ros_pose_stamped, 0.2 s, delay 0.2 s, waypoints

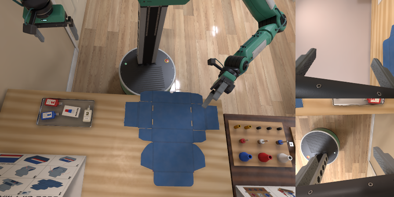R 368 -446 1250, 0 0 -100, 0 -100 0, 110. L 641 103 1161, 71 -71 -7, -4 6 -100, 110. Base. Camera 821 -217 1791, -32 11 -94, 13 99 7
right_pose: {position: {x: 0.3677, y: -0.4456, z: 1.2502}, orientation: {x: -1.000, y: 0.000, z: 0.001, w: 0.001}}
right_gripper: {position: 0.1100}
left_pose: {position: {x: 0.6413, y: 0.1026, z: 1.1606}, orientation: {x: -0.274, y: 0.678, z: -0.628, w: 0.266}}
left_gripper: {position: 0.1100}
base: {forward: 0.0000, left: 0.0000, turn_left: 0.000}

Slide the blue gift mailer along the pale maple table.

right_pose: {position: {x: 0.3677, y: -0.4458, z: 1.2501}, orientation: {x: -1.000, y: 0.000, z: 0.000, w: 0.001}}
left_pose: {position: {x: 0.5939, y: 0.1810, z: 1.0355}, orientation: {x: -0.546, y: 0.683, z: -0.474, w: 0.103}}
base: {forward: 0.0004, left: -0.0004, turn_left: -0.001}
